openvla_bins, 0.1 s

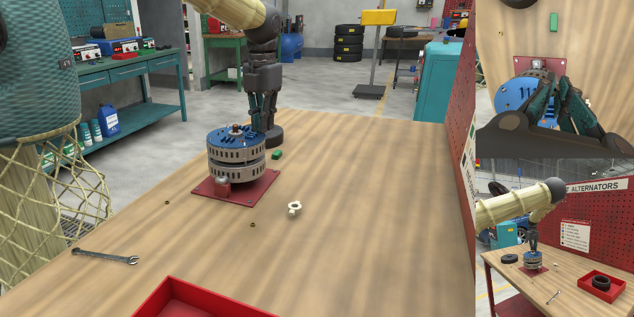R 62 -87 827, 4 91 42, 76 24 -60, 9. Camera 424, -4 -90 -42

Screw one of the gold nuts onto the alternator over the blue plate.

129 129 127 129 166 145 15
